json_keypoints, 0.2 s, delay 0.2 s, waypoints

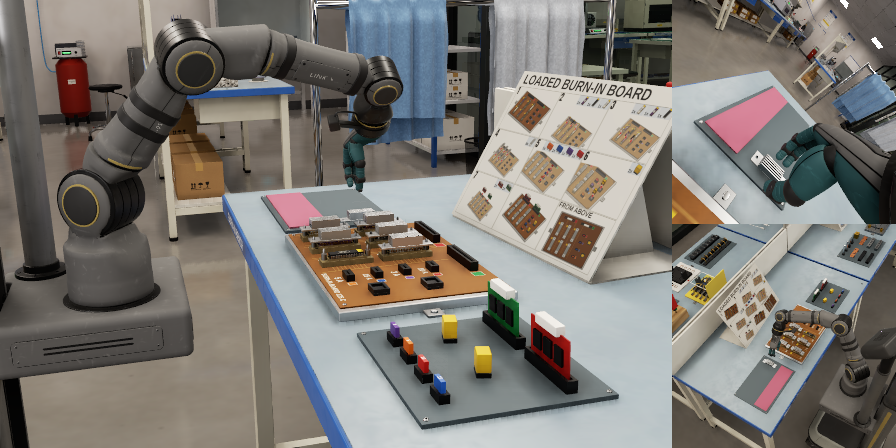R 493 95 886, -1 0 -100, 1 100 0, 29, tips 13 19 104, 18 60 106, 3 60 105. Base. Camera 119 -1230 1185, 24 94 -26, 97 -25 -3
{"arm": {"points": [493.6, 94.5, 1005.5, 492.4, 70.6, 885.4, 492.7, 119.5, 885.6], "thumb": [12.5, 18.7, 104.0], "index": [17.6, 60.1, 105.6], "middle": [3.3, 60.3, 105.4]}, "base": [0.0, 0.0, 0.000]}

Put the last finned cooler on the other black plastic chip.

{"arm": {"points": [512.6, 137.2, 966.9, 512.5, 112.9, 846.8, 513.1, 161.7, 846.9], "thumb": [12.6, 18.5, 104.0], "index": [17.6, 60.0, 105.6], "middle": [3.0, 60.1, 105.7]}, "base": [0.6, 0.0, 0.000]}
